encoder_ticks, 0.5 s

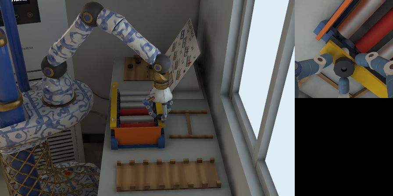R joints 46 32 -8 92 5 55 -130, 375 -391 118, 2 -1 -100, 26 97 -1, 40, tips 0 -28 146, 24 14 146, -24 14 146. Torso joints 493. Base. Camera -302 -1437 1071, 41 71 -57, 87 -50 0
2568,2413,1962,3096,2108,2674,567,40,0,-28,146,24,14,146,-24,14,146,493,0,0,2048

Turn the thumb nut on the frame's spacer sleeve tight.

2567,2413,1960,3100,2107,2669,571,30,0,-23,146,22,13,146,-21,12,146,493,0,0,2048
